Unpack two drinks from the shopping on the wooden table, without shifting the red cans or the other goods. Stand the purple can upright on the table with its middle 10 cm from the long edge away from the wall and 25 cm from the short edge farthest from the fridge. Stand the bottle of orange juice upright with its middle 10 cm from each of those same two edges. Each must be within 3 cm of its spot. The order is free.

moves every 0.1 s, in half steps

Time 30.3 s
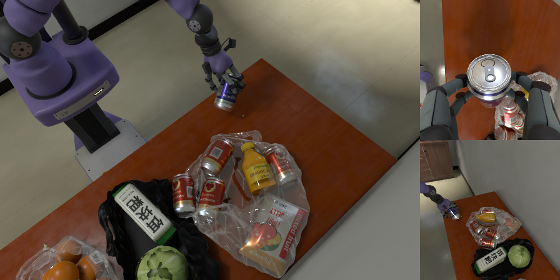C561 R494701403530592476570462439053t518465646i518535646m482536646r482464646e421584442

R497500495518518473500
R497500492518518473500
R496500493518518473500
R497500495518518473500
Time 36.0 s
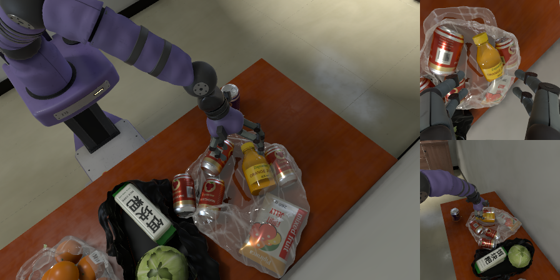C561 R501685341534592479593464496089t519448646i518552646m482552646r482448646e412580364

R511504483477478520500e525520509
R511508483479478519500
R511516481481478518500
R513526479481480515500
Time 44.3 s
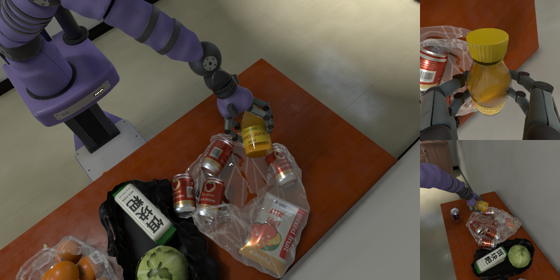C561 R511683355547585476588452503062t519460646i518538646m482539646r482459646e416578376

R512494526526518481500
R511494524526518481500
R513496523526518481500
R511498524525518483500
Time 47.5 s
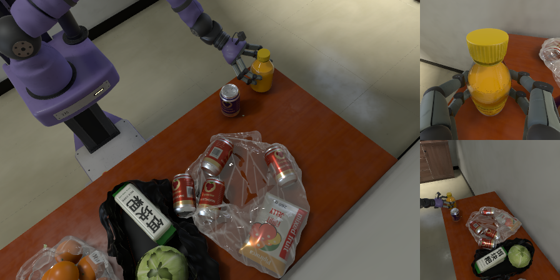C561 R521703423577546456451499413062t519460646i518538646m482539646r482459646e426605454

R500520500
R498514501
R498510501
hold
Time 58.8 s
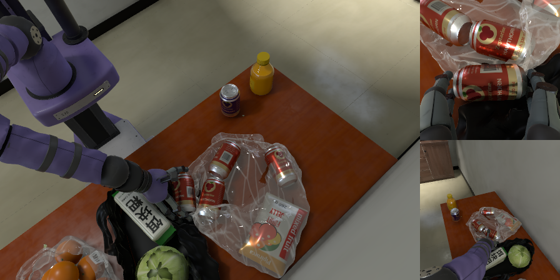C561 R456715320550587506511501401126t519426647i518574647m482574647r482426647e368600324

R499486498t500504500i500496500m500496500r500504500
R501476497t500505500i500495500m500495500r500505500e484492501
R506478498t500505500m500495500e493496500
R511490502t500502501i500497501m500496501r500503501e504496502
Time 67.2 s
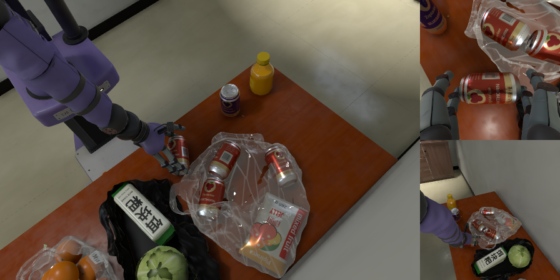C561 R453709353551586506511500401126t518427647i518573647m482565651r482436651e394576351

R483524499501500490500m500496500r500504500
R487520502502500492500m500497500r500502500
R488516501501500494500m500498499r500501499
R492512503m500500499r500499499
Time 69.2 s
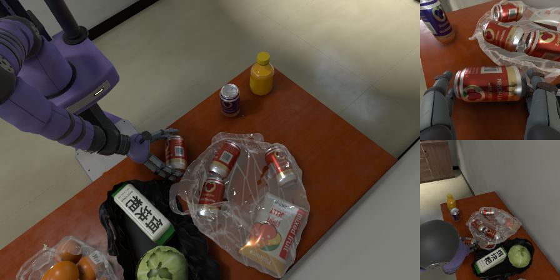C561 R448714353578562508510500401126t518426647i518574647m482574647r482426647e389594334

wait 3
R500500500t500502500i500498500m500498500r500502500
Rt500508500i500492500m500493500r500507500
Rt500512500i500488500m500489500r500512500
Rt500511500i500489500m500489500r500511500
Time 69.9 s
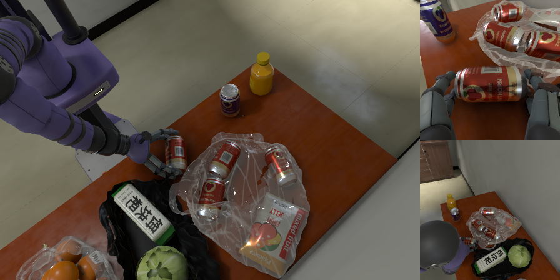C561 R448715353578562508510500401118t518433647i518567647m482567647r482433647e389594333

Rt500509500i500491500m500491500r500505500
Rt500502501i500496501m500496501r500504501
Rt500512504i500475503m500475503r500526503
Rt500527503i500455500m500455500r500546499
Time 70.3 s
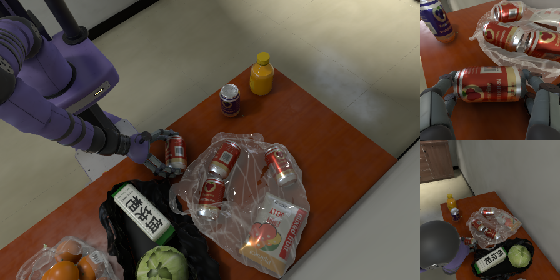C561 R448714353578562508510500401110t518437648i518563647m482563647r482437647e389594333

Rt500534501i500445496m500445496r500555495
R500492500
R500480500m500447496
R500462500
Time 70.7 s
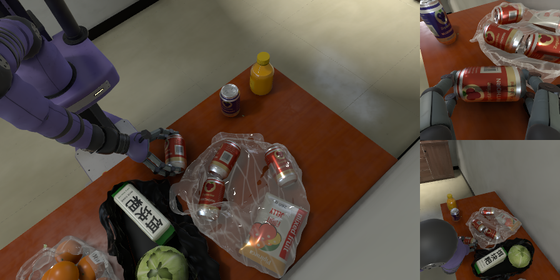C561 R448712353578562509510501401108t518438648i518562647m482562647r482438647e388593334

R498448501e487448528
R498446501
R500452500
R499470498
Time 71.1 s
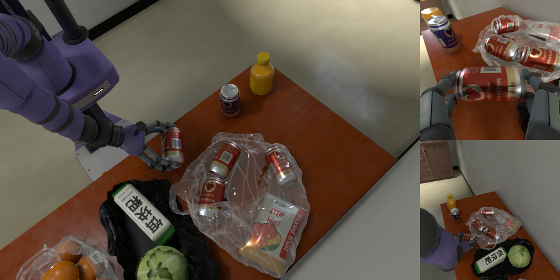C561 R448702353578562508510500401108t518438648i518562647m482562647r482438647e385582340

R500488500
hold
R500498500
R500496500
R504484495497498502500
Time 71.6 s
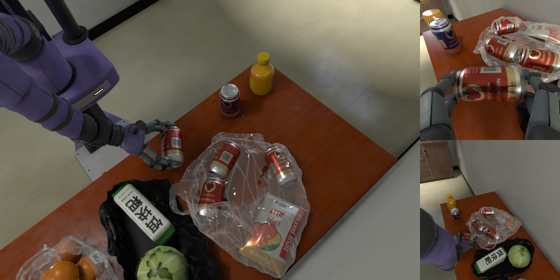C561 R448701353578562508510500401108t518438648i518562647m482562647r482438647e384580341

R509468489492496510500
R514464486488494518500
R517468486482490524500
R519474485479490526500
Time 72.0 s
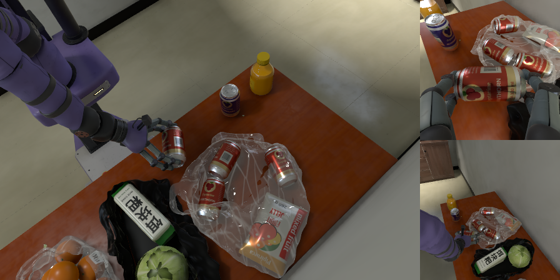C561 R451695350569572506516493402108t518438648i518562647m482562647r482438647e383570351

R519478485479492526500
R519482485480490528500
R518484483478490529500
R518484483478492529500
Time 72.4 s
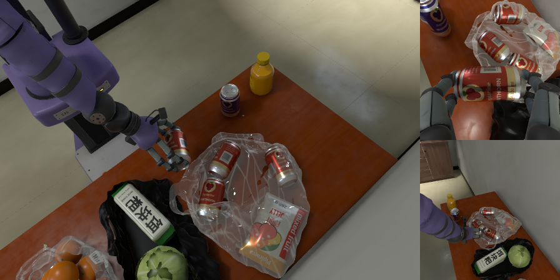C561 R454691346552585498526481405108t518438648i518562647m482562647r482438647e385564360

R520484487480490528500
R519484482479490526500
R519486482477492527500
R522488486478492529500
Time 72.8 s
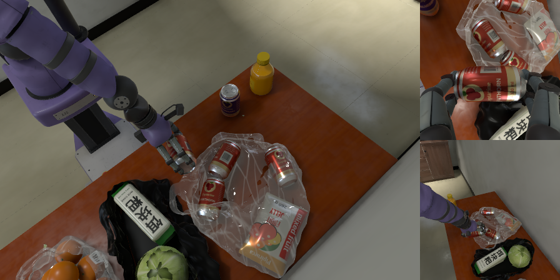C561 R458689342534593486537473411108t518438648i518562647m482562647r482438647e387565361

R522490486478492529500
R521492481478492529500
R522492483480492528500
R522494483480492528500
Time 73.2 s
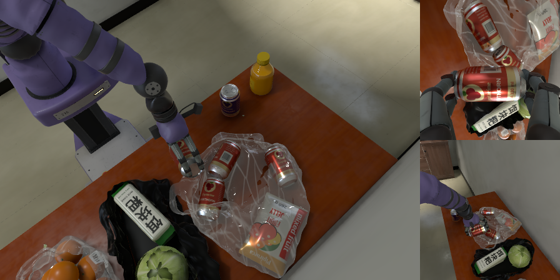C561 R463687338514595472549469419108t518438648i518562647m482562647r482438647e396568363

R522496483478492529500e549532506
R525496483478492529500
R524498482478492529500
R523498480479492530500
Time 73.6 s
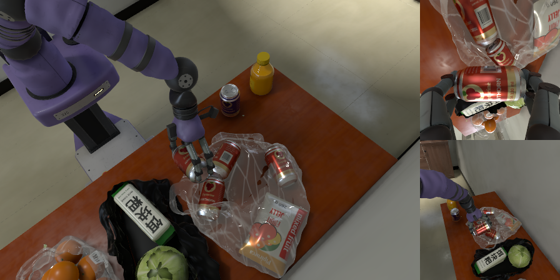C561 R467687334497591460560469426108t518438648i518562647m482562647r482438647e408576364

R524500482481492529500
R524502482481492529500
R523502480482492531500
R524500479485492532500
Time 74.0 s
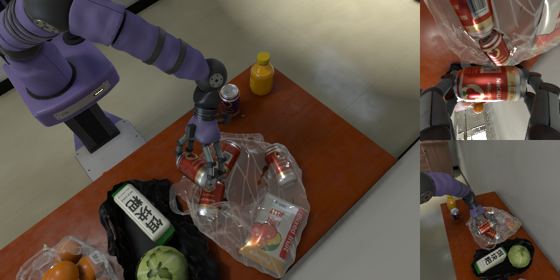C561 R472687330480582446571474434108t518438648i518562647m482562647r482438647e420587368

R524500479488492532500
R523498480492490534500
R523498480494490535500
R520508480496490529500
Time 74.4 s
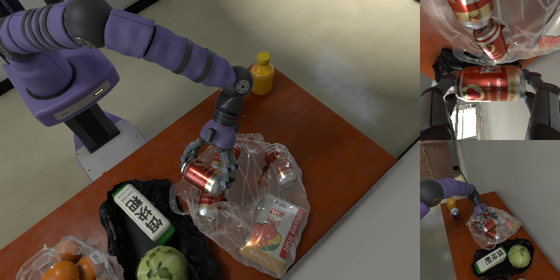C561 R477687325464570439580490441108t518438648i518562647m482562647r482438647e430602371

R518526481496490522500
R514532486496492512500
R507530493
R502520499500500500500
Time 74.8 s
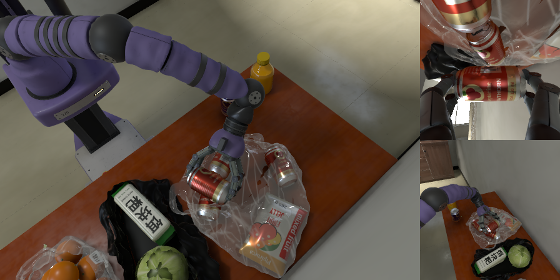C561 R480693321458563435584500446108t518438648i518562647m482562647r482438647e435613372

R500514500
R501510502
R499506503
hold
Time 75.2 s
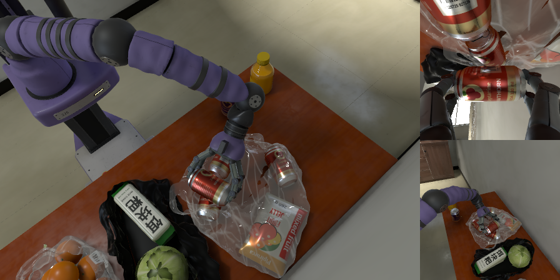C561 R480696321458563435584500446108t518438648i518562647m482562647r482438647e436615372

R500500500t500532501m500446496
hold
hold
R497500502
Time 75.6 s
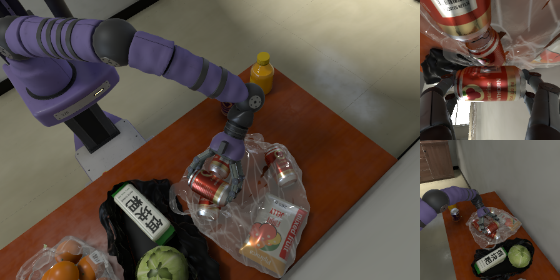C561 R480697321458563435584500446108t518438648i518562647m482562647r482438647e436615372

R497502502
R497504502
R498504501
R498502501
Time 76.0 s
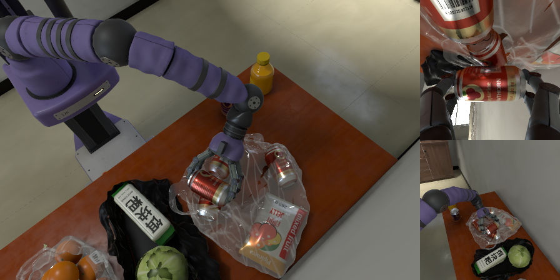C561 R480698321458563435584500446108t518438648i518562647m482562647r482438647e436615372

R500502500
hold
R500500500
hold
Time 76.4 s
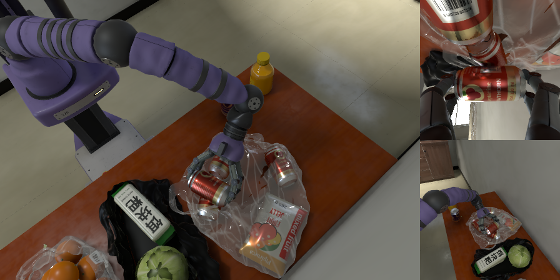C561 R480699321458563435584500446108t518438648i518562647m482562647r482438647e436616372

hold
hold
hold
hold
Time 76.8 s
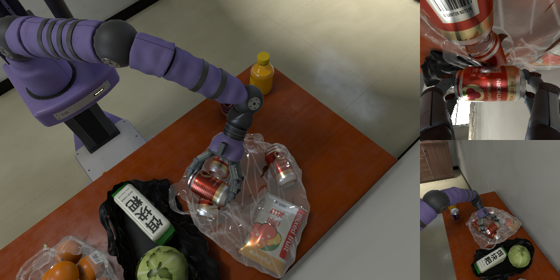C561 R480699321458563435584500446108t518438648i518562647m482562647r482438647e436616372

hold
hold
hold
R498498501
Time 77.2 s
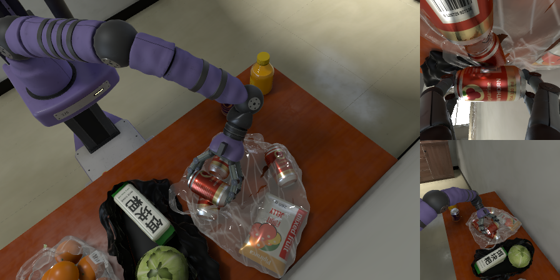C561 R480699321458563435584500446108t518438648i518562647m482562647r482438647e436616372

R497498502
hold
R498498501
R498498501
R497498502
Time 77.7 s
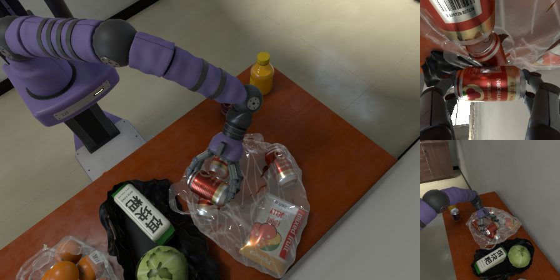C561 R479699321458563435584500446108t518438648i518562647m482562647r482438647e436615372

hold
hold
hold
hold
R497498499t500531501i500445496r500555495
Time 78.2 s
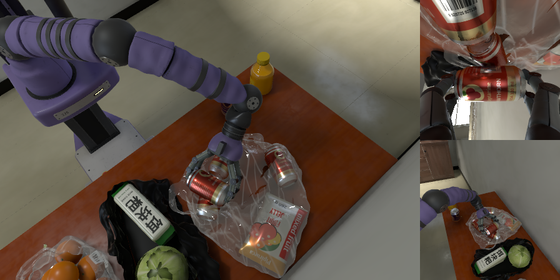C561 R479699321458563435584500446108t518438648i518562647m482562647r482438647e436615372

Re497500492
R497498499
R498498501
hold
R498498501
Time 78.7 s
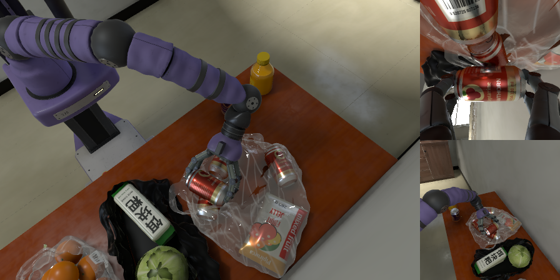C561 R479699321458563435584500446108t518438648i518562647m482562647r482438647e435615371

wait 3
R502498499
hold
hold
R501498502
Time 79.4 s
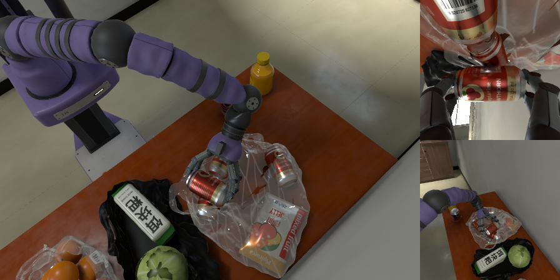C561 R479699321458563435584500446108t518438648i518562648m482562647r482438647e435615371

hold
hold
hold
hold
R502498499
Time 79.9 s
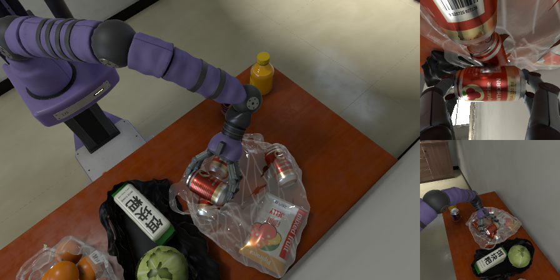C561 R479699321458563435584500446108t518437648i518562648m482562647r482438647e435615371

hold
R503500501
hold
hold
hold
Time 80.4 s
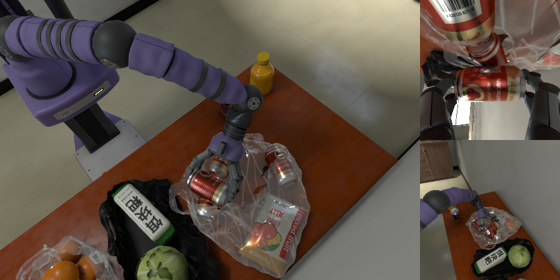C561 R479699321458563435584500446110t518437648i518563647m482563647r482437647e435616371

hold
Rt500520502i500464501m500463501r500537501
Rt500505501i500491502m500491502r500509502
Rt500499500i500501500m500501500r500499500
Rt500499500i500501500m500501500r500499500
Rt500499500i500501500m500502500r500498500
Rt500498500i500502500m500502500r500498500
Rt500497501i500503501m500503501r500497501
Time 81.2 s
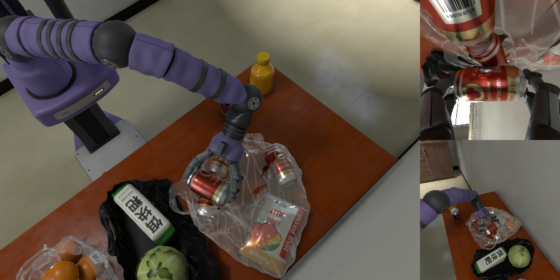C561 R480699321458563435584500446115t518434647i518565647m482566647r482434647e435616371

Rt500497500m500501500r500498500
Ri500501500m500501500
Rt500499499i500500499r500499499
Ri500501499m500502500
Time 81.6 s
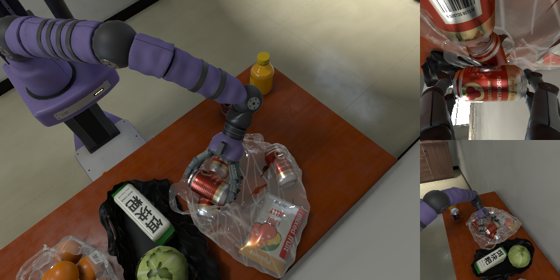C561 R479699321458563435584500446120t518431647i518567647m482567647r482432647e435616371

hold
Rm500501499r500499500
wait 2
R502494503t500496500i500504500m500505500r500496500
R507488510t500495499i500506499m500506500r500495500
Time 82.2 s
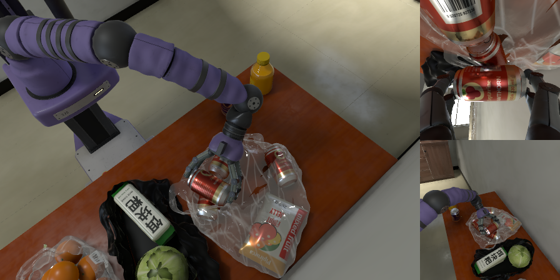C561 R480698321458563435584500446123t518430647i518569647m482570646r482430647e435616371

R512480518
R516472528t500498500i500502500m500501500
R524458539
R527444552
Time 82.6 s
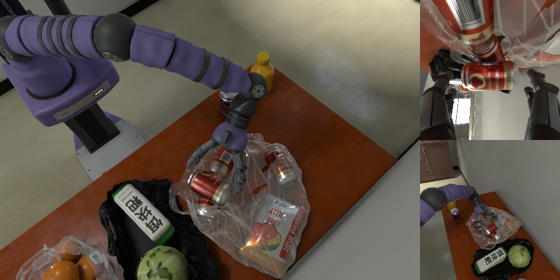C561 R483692327458563435584500446126t518426647i518574646m482574646r482426646e437614375

R513428556
R495416551
R482414545
R478422539e474434508
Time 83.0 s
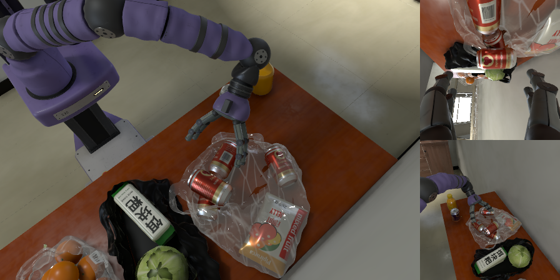C561 R484675339458563435584500446126t518426647i518574647m482574646r482426646e434601381

R478438529
R483458518
R492478510
hold
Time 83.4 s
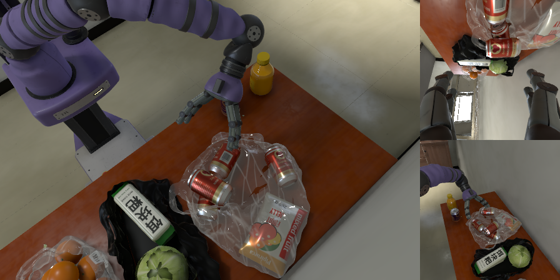C561 R480665344458563435584500446126t518426647i518574647m482574646r482426646e430592382

hold
hold
hold
hold
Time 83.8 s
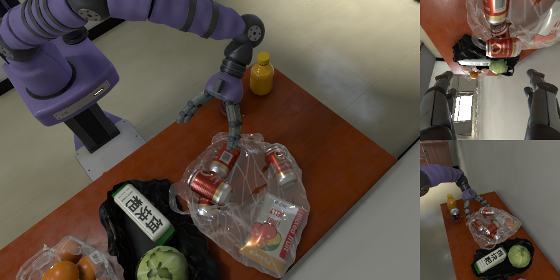C561 R480665344458563435584500446126t518426647i518574647m482574646r482426646e430593382

hold
hold
hold
hold
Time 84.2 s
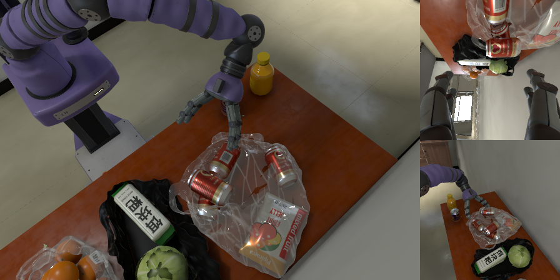C561 R480665344458563435584500446126t518426647i518574647m482574646r482426646e430593382

done
